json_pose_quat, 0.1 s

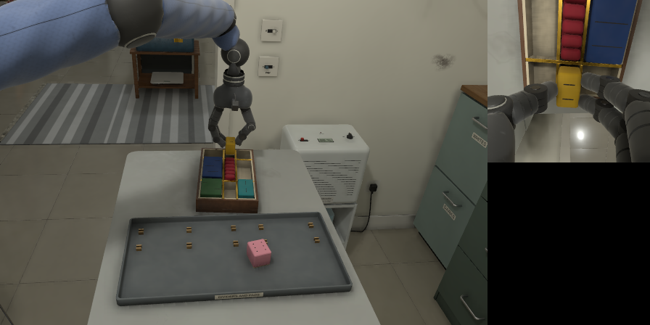R 897 197 98, -1 0 -100, -96 26 1, 25, tips 0 -24 176, 15 23 178, -15 23 178. Base. Camera 574 -820 677, 29 80 -53, 95 -31 6
{"arm": {"position": [0.897, 0.197, 0.098], "rotation": [0.002, 0.606, -0.795, -0.002], "gripper": 0.025, "thumb": [0.000, -0.024, 0.176], "index": [0.015, 0.023, 0.178], "middle": [-0.015, 0.023, 0.178]}, "base": [0.000, 0.000, 0.000]}

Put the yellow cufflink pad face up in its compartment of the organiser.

{"arm": {"position": [0.898, 0.198, 0.081], "rotation": [0.002, 0.610, -0.792, -0.003], "gripper": 0.010, "thumb": [0.000, -0.014, 0.173], "index": [0.015, 0.016, 0.176], "middle": [-0.015, 0.013, 0.175]}}
